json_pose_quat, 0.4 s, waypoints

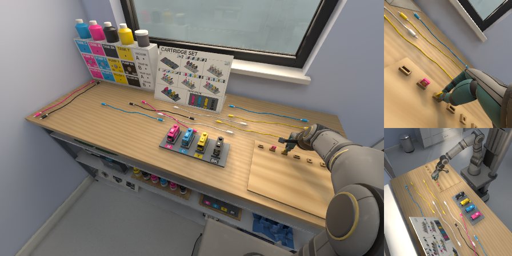R 505 -49 45, 0 0 -100, 99 -11 0, 0, tips 13 33 105, 14 44 106, 6 36 58. Base. Camera 15 188 553, 65 25 -72, 36 -93 0
{"arm": {"position": [0.505, -0.049, 0.045], "rotation": [0.000, -0.744, -0.668, 0.001], "gripper": 0.000, "thumb": [0.013, 0.033, 0.105], "index": [0.014, 0.044, 0.106], "middle": [0.006, 0.036, 0.058]}, "base": [0.000, 0.000, 0.000]}

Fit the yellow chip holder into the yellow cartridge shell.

{"arm": {"position": [0.493, -0.016, 0.107], "rotation": [-0.001, -0.744, -0.668, -0.004], "thumb": [0.014, 0.044, 0.101], "index": [0.016, 0.034, 0.102], "middle": [0.006, 0.036, 0.055]}}
